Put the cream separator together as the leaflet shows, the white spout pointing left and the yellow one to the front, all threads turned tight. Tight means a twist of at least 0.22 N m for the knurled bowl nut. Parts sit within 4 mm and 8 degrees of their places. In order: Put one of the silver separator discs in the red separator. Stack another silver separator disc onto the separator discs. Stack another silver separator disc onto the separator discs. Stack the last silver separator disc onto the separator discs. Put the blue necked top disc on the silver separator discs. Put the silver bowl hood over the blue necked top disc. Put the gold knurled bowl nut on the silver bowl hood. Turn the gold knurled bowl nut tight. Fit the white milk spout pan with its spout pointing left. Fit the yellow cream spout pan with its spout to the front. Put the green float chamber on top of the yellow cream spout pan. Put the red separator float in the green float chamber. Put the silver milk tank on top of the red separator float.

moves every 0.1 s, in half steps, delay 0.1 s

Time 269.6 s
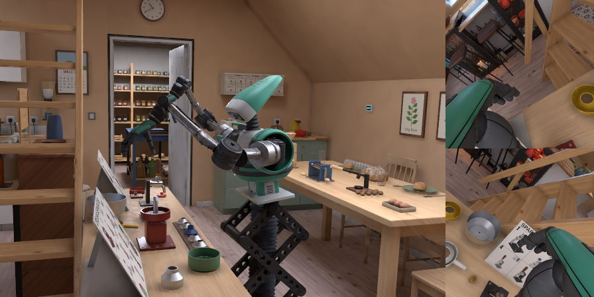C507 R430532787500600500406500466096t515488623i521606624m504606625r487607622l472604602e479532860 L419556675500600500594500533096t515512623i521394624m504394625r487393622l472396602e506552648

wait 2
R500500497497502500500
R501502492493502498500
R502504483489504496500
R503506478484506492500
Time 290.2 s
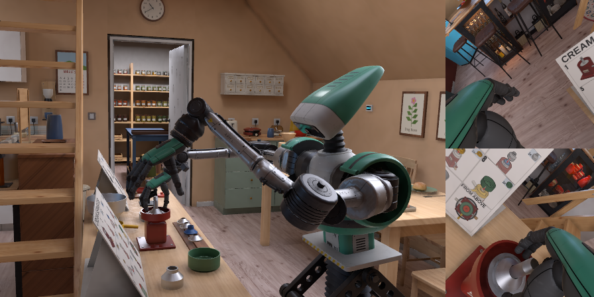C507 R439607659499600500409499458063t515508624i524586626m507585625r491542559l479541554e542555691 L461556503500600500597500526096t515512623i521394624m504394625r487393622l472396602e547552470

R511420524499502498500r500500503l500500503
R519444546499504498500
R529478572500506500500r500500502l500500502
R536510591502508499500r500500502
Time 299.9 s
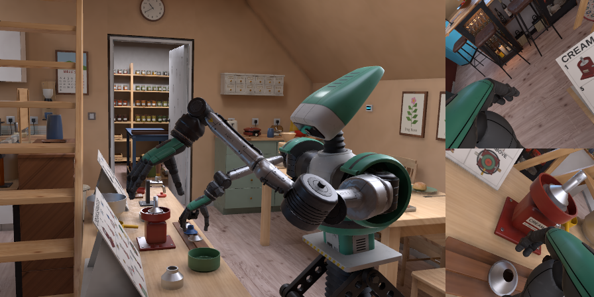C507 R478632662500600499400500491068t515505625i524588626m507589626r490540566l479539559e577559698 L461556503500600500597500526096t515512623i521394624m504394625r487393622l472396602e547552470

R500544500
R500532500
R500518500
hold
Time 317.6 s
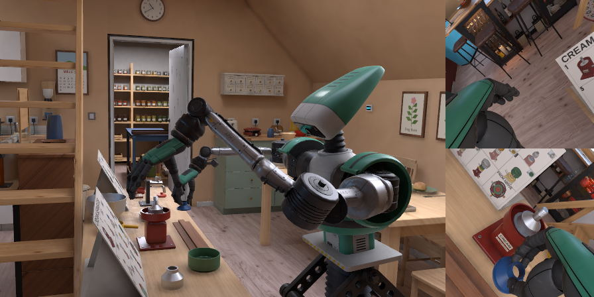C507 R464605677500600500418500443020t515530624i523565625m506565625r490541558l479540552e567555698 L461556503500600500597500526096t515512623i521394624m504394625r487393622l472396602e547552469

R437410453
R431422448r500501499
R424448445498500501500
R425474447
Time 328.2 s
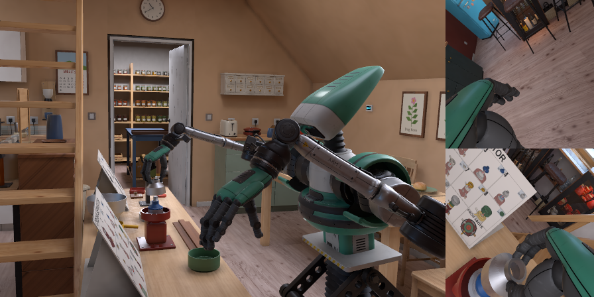C507 R438581659500600500418500443031t515525624i524571625m506570625r490543556l478542551e536554688 L505564448500600500589500545096t515512623i521394624m504394625r487393622l472396602e601557445

R505504506506500511500
hold
hold
R499500498500500500500
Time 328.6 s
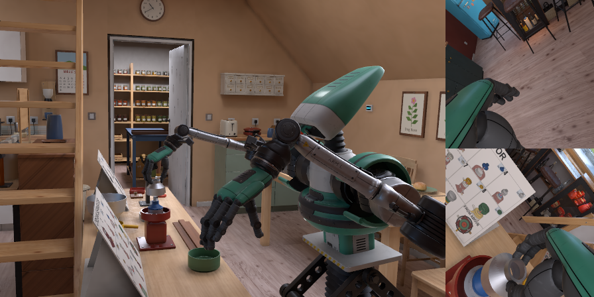C507 R439582660493600504418496442031t515525624i524571625m506570625r490543556l478542551e540555690 L506564448500600500589500545096t515512623i521394624m504394625r487393622l472396602e601557445

R502502499
R501518502
R501536502
R500546500
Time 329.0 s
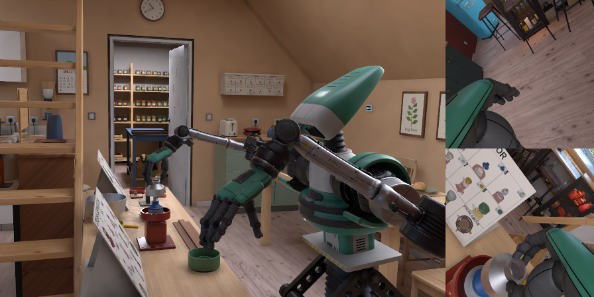C507 R439584660493600504418497442031t515525624i524571625m506570625r490543556l478542551e540555691 L505564448500600500589500545096t515512623i521394624m504394625r487393622l472396602e601557445

R500548500501500502500
R500550500
R501548502
R500540500
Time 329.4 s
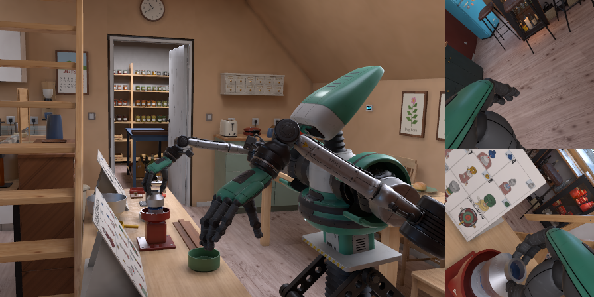C507 R438594660493600504418496443031t515525624i524571625m506570625r490543556l478542551e542556691 L505564448500600500589500545096t515512623i521394624m504394625r487393622l472396602e601557445

R500532500
R500518500
hold
hold
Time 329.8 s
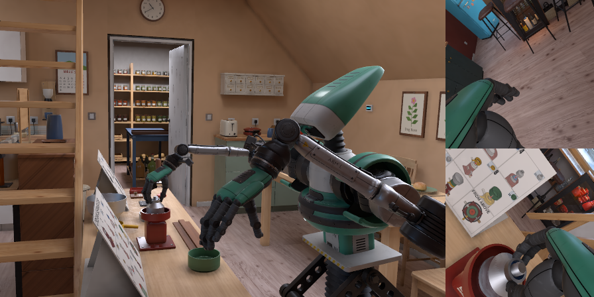C507 R438601660493600504418496442031t515525624i524571625m506570625r490543556l478542551e542557692 L505564448500600500589500545096t515512623i521394624m504394625r487393622l472396602e601557445

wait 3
Rt500510498m500494498
hold
hold
Rt500505499i500497499m500497499
R501498502t501500500i500501500m500500501
R501496502t500499500m500501500
R500492500t500499500i500502500m500502500
R500470500t500498500i500502500m500502499
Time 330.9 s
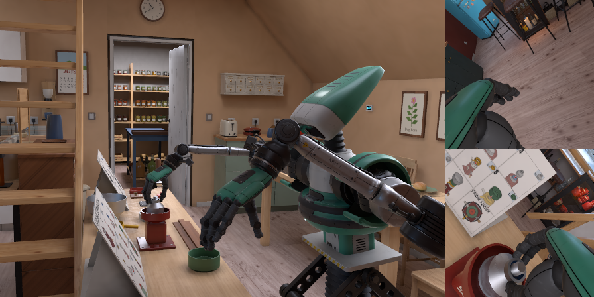C507 R439601660493600504418496442033t515523624i524572625m506571626r490543556l478542551e542557692 L505564448500600500589500545096t515512623i521394624m504394625r487393622l472396602e601557445

R503448500500506500500t500497500i500503500m500503500
R512442503499530498500t500492500i500507500m500508500r500498504l501498502
R523452507498556497500i500505500r500499503l501497503
R533468512495568497500r500498507l500498505
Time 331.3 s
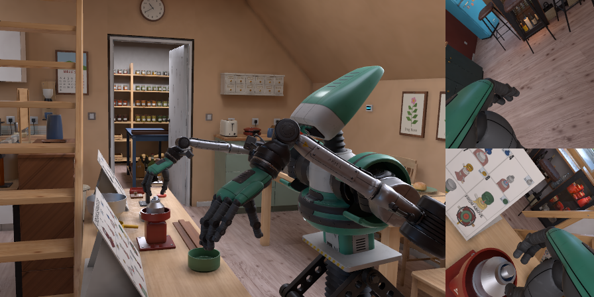C507 R439593660493600505413497450041t515520624i524576625m506575625r490543557l478541552e543556692 L505564448500600500589500545096t515512623i521394624m504394625r487393622l472396602e601557445

R541486516495572497500t500497500i500501500r500500504l500499504
R548500518496574498500r500500504
R552514518496572498500r500500502l501500502
R556528519495572497500r500500502e527506509 Le501500502
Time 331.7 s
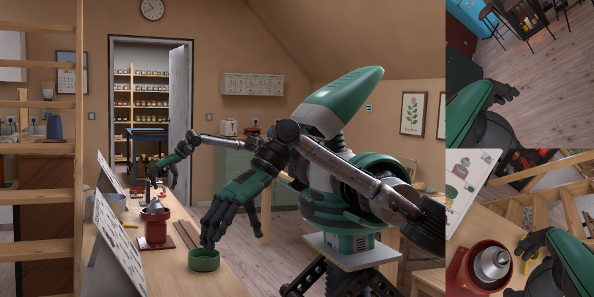C507 R448589664497600504400497501050t515514624i524579625m506580625r490541563l478539557e551554695 L505564448500600500589500545096t515512623i521394624m504394625r487393622l472396602e601557445

R557542521493572498500l500500502
R557558524494570499500r500499501
R556572522496562498500r500499501
R542566515497546500500r500499501
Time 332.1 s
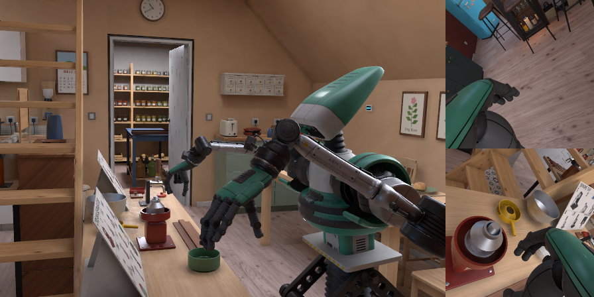C507 R460597668499600501414499551051t515514624i524580625m506580625r490541565l478539559e557555697 L505564448500600500589500545096t515512623i521394624m504394625r487393622l472396602e601557445

R526550510499528498500
R514528504499514498500
hold
hold
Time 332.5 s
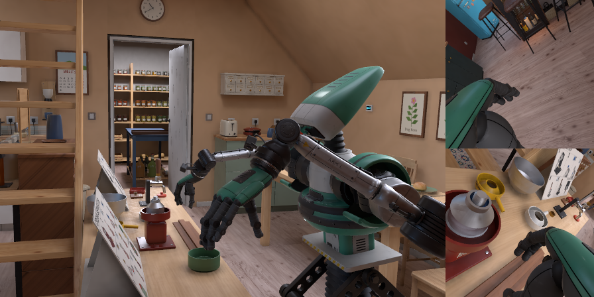C507 R467608670500600500429500570051t515514624i524580625m506580625r490540566l478539559e559555697 L505564448500600500589500545096t515512623i521394624m504394625r487393622l472396602e601557445

hold
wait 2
B501496500
R500500500 B502489500
B503480500
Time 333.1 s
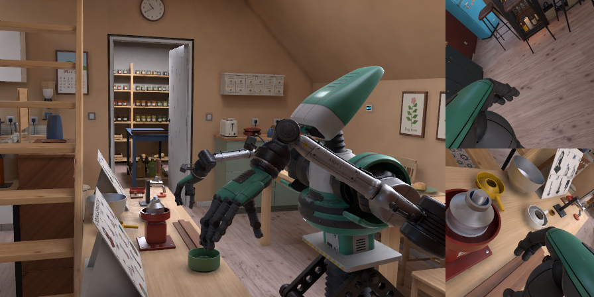C507 R467608670500600500429500571051t515514624i524580625m506580625r490540566l478539559e559555697 L505564448500600500589500545096t515512623i521394624m504394625r487393622l472396602e601557445

L496496508500500500500 B505472500
B507465499
B508459499
B508453499
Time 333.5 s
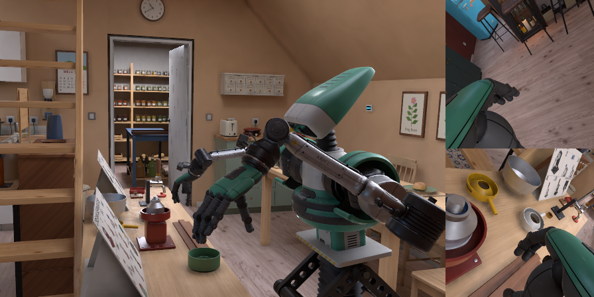C507 R462608681500600500429500571051t515514624i524580625m506580625r490540566l478539559e554555708 L500564459500600500589500545096t515512623i521394624m504394625r487393622l472396602e596557455

B509447500
L501498504 B510442500
B511438499
B512435499
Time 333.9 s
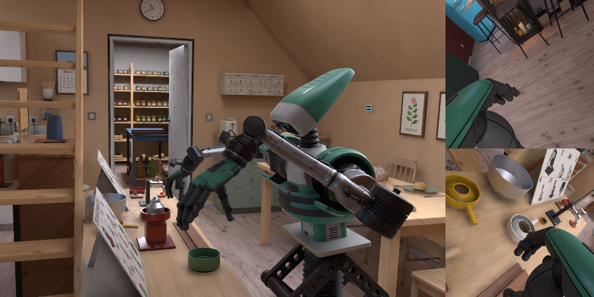C507 R453608701500600500429500571051t515514624i524580625m506580625r490540566l478539559e544555728 L491564479500600500589500545096t515512623i521394624m504394625r487393622l472396602e586556476

B513433499
B513432499
B512432499
B512432500
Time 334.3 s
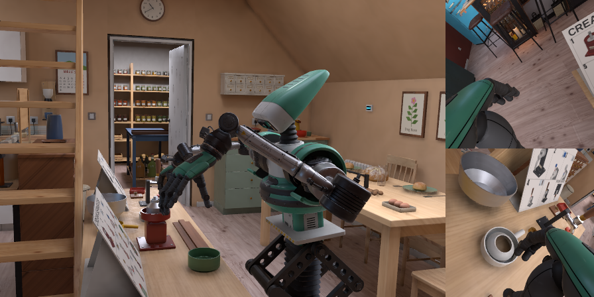C507 R440608729500600500430500571051t515514624i524580625m506580625r490540566l478539559e532555755 L477564506500600500590500544096t515512623i521394624m504394625r487393622l472396602e573557502

B512434500
B511436499
B511440499
B510444499
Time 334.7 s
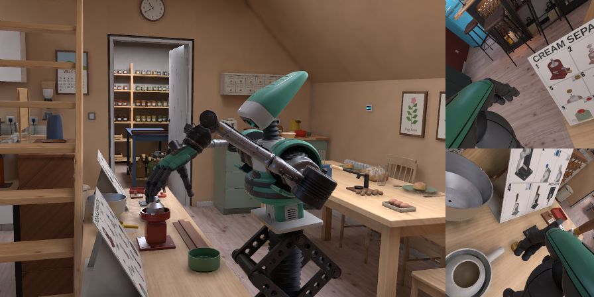C507 R428608756500600500430500571051t515514624i524580625m506580625r490540566l478539559e520555781 L465564533500600500590500544096t515512623i521394624m504394625r487393622l472396602e560557529

B509450499
B508456499
B507462500
B506469500
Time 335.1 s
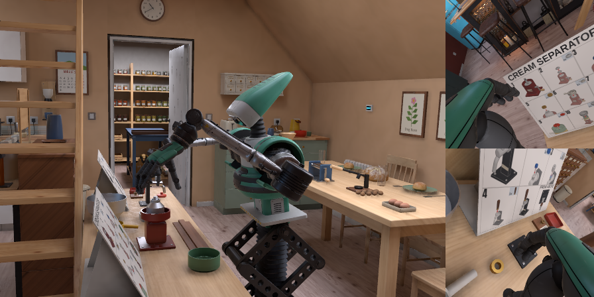C507 R419609777500600500430500571051t515514624i524580625m506580625r490540566l478539559e511555802 L455564554500600500590500544096t515512623i521394624m504394625r487393622l472396602e550557549

B504477500
B503485500
B501492500
hold
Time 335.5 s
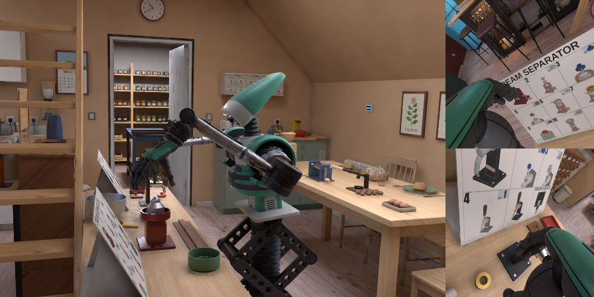C507 R414609786500600500430500571051t515514624i524580625m506580625r490540566l478539559e506555811 L450564564500600500590500544096t515512623i521394624m504394625r487393622l472396602e546557559

hold
hold
hold
hold
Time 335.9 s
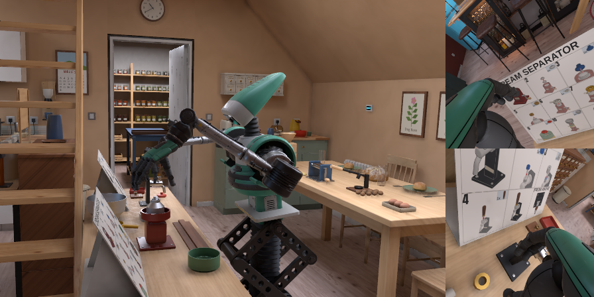C507 R414608786500600500430500571051t515514624i524580625m506580625r490540566l478539559e506555812 L450564564500600500590500544096t515512623i521394624m504394625r487393622l472396602e546556559

R498522501
R498544501
R498568501
R497582502500498500500
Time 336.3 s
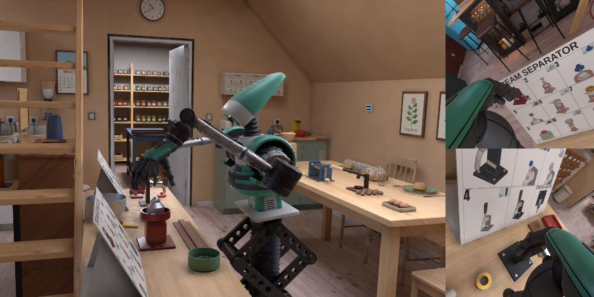C507 R414613787500600500430500571051t515514624i524580625m506580625r490540566l478539559e505555812 L450564564500600500590500544096t515512623i521394624m504394625r487393622l472396602e546557559

R497572502
R498550501
R501524502
hold
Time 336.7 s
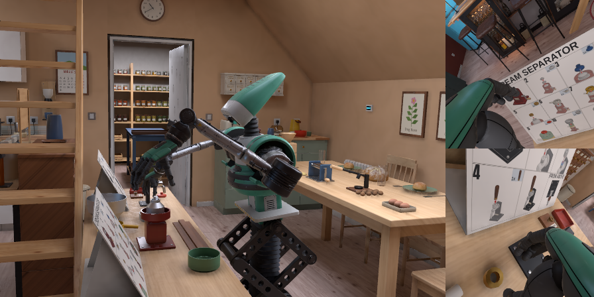C507 R413628787500600500429500571051t515514624i524580625m506580625r490540566l478539559e502556811 L450564564500600500590500544096t515512623i521394624m504394625r487393622l472396602e546557559

R500500500
hold
R500502500
R498516497
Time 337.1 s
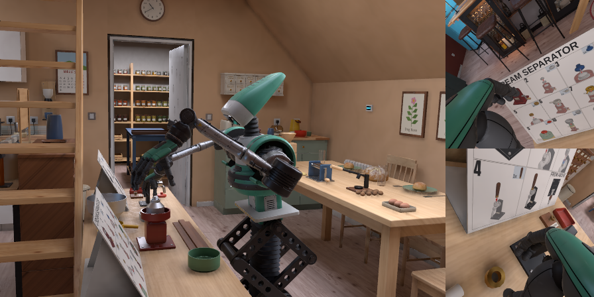C507 R413629787500600500429500571051t515514624i524580625m506580625r490540566l478539559e502556811 L450564564500600500590500544096t515512623i521394624m504394625r487393622l472396602e546556559

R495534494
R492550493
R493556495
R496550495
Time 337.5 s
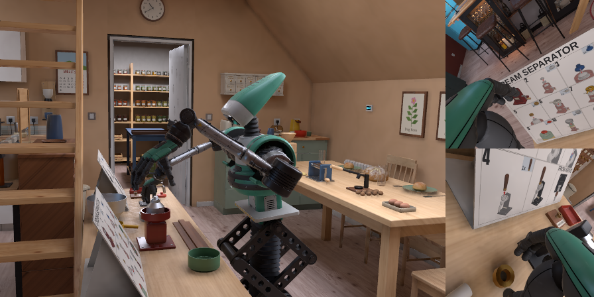C507 R412637786500600500429500571051t515514624i524580625m506580625r490540566l478539559e499557810 L450564564500600500590500544096t515512623i521394624m504394625r487393622l472396602e546557559

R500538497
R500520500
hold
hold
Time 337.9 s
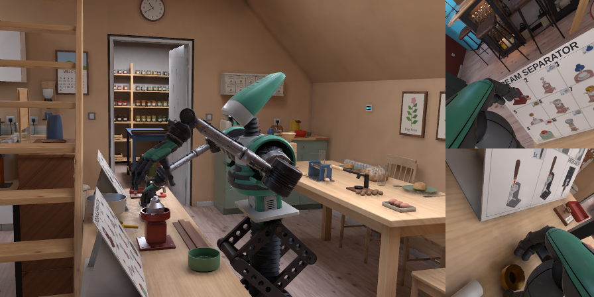C507 R412644785500600500429500571052t515513624i524580625m506580625r490540566l478539559e495559809 L450564564500600500590500544096t515512623i521394624m504394625r487393622l472396602e546557559

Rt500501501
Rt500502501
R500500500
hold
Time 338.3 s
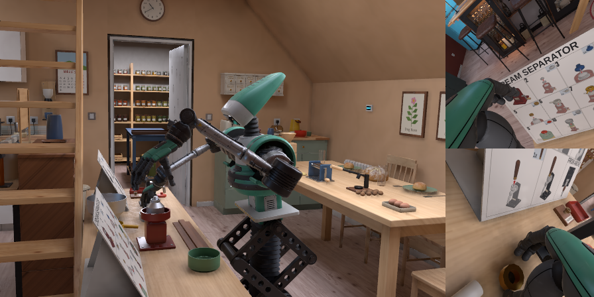C507 R412643785500600500429500571052t515513625i524580625m506580625r490540566l478539559e496559809 L450564564500600500590500544096t515512623i521394624m504394625r487393622l472396602e546556559

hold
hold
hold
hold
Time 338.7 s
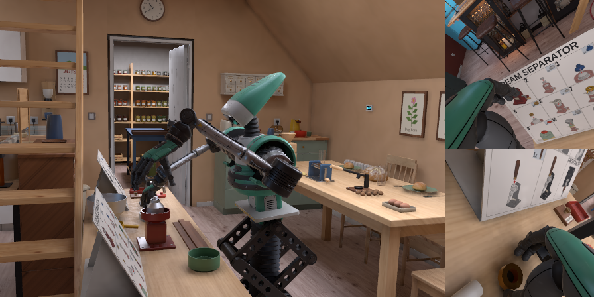C507 R412643785500600499429500571051t515513625i524580625m506580625r490540566l478539559e496559809 L450564564500600500590500544096t515512623i521394624m504394625r487393622l472396602e546557559

Rt500502499
R500502497
R504500489
R506500485
R505500491
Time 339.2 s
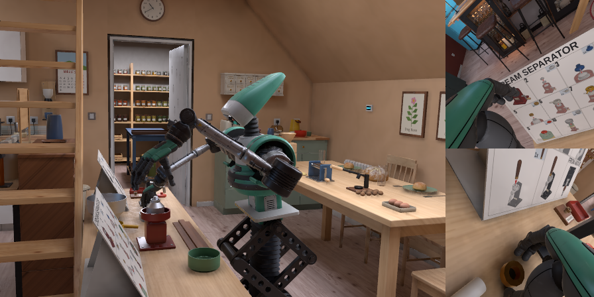C507 R412643784500600500429500571049t515515624i524580625m506580625r490540566l478539559e495559809 L450564564500600500590500544096t515512623i521394624m504394625r487393622l472396602e546557559

Rt500499500
hold
Rt500498501
hold
Rt500501500i500498500m500499500
Rt500507500i500493500m500493500
Rt500512500i500488500m500488500
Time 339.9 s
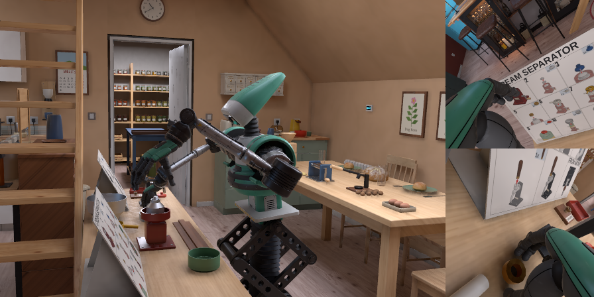C507 R413643783500600500429500571049t515515625i524579625m506580625r490540566l478539559e495559809 L450564564500600500590500544096t515512623i521394624m504394625r487393622l472396602e546556559

Ri500488500m500488500
Rt500501500i500499500m500499500
Rt501504498i499500499m500501499r500500499
Rt501510497i499497498m500499498r500500497l501501498
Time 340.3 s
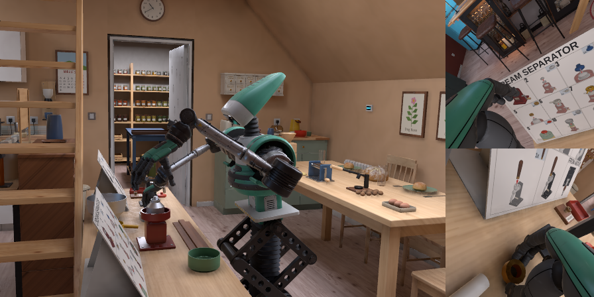C507 R413643783500600499429500571032t515522625i524570626m506569625r490540566l478539559e495559809 L450564564500600500590500544096t515512623i521394624m504394625r487393622l472396602e546557559

Rt501513497i499494499m500495498l501501497
R500498500r500500497
R500480500500496500500t501511498i499492499m500495499r500500497l501500498
R499456498500492500500t501510498r500500497l501500498
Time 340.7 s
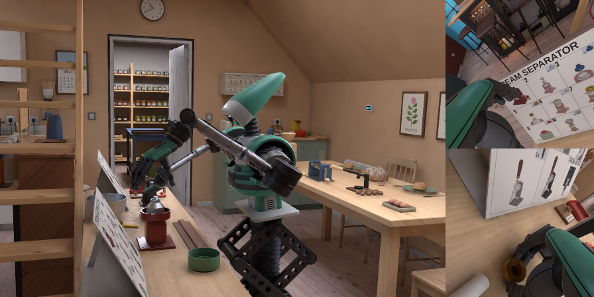C507 R413643783500600500429500571030t515525624i524570625m506570624r490540563l479540557e495559809 L450564564500600500590500544096t515512623i521394624m504394625r487393622l472396602e546557559

R501438489500472500500t500507499i499494499m500497500r500500497l500500498
R506430475500446500500t500508499r500500497l500500498
R511432459501430502500t501510498i500494499m500496499l500500498e556484512
R512436444501426502500t501512497i500493498m500495498r500501498l500501498
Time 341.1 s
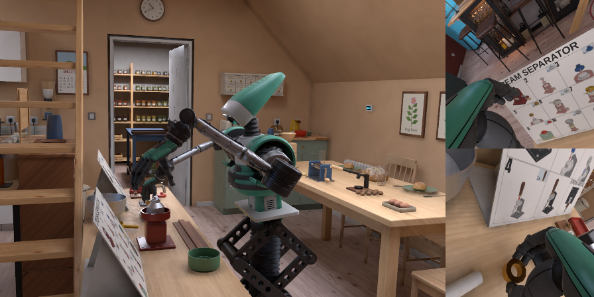C507 R413632780500600499416501554031t515524624i523570625m506569625r490540559l479540554e503555811 L450564564500600500590500544096t515512623i521394624m504394625r487393622l472396602e546557559

R514442433500428500500t501513497
R514448428502428499500t501514497i499491498m499494498l500501499
R515450419500426500500r499501499l500501499
R517452415499426498500
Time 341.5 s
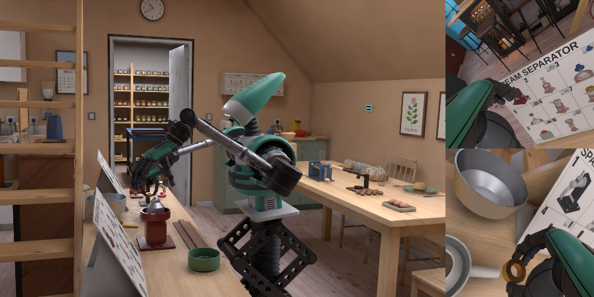C507 R416620767500600501400500503030t515524624i524569625m506569624r490541557l478541552e510553813 L450564564500600500590500544096t515512623i521394624m504394625r487393622l472396602e546556559

R517454412499428498500
R517458408500428500500t502513497r500502499
R517460405500426500500
R518462404499426498500
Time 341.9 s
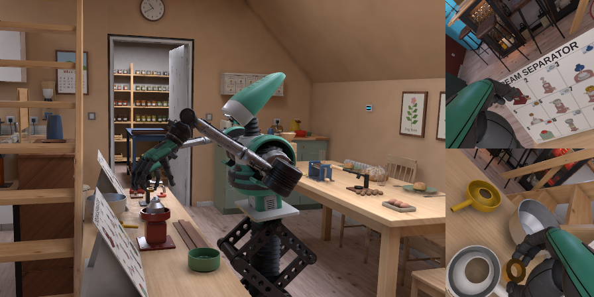C507 R420610748500600501413500450029t514525624i524569625m505568624r490542556l478541551e507553812 L450564564500600500590500544096t515512623i521394624m504394625r487393622l472396602e546556559

R520464403499428498500
R520466400499428498500
R520466400499426498500
R520468400499426498500
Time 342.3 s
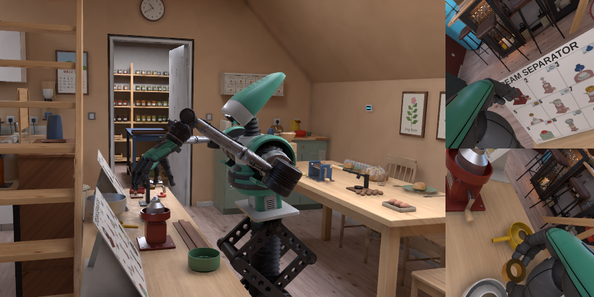C507 R424602728500600501452500413029t515524624i524569625m505568624r490543556l478541551e493556809 L450564564500600500590500544096t515512623i521394624m504394625r487393622l472396602e546556559

R520472403499428498500e407506446
R520474403498428501500
R521474404498428501500
R521476404500428500500
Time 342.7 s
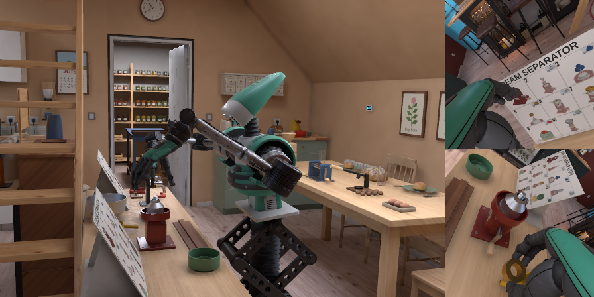C507 R428596707500600500505500400029t515524624i524569625m505568624r490543556l478541551e473558797 L450564564500600500590500544096t515512623i521394624m504394625r487393622l472396602e546556559

R520478405500428500500
R519482408500428500500e427498395
R520486413498428501500e438494389
R520486415498428501500e449494380
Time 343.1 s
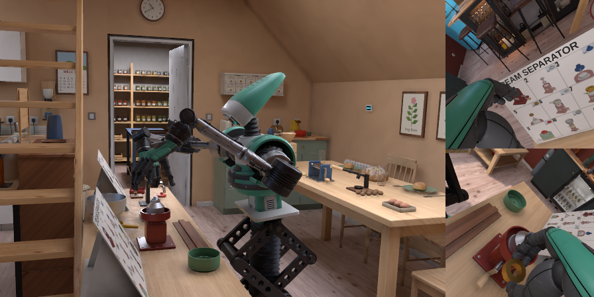C507 R432591687500600500556500417029t515524624i524569625m505568624r490543556l478541551e455559777 L450564564500600500590500544096t515512623i521394624m504394625r487393622l472396602e546557559

R521490420500428500500e461494376
R520494425500428500500e472492374
R516502434498428501500e484494380
R514506443498428501500e495494387
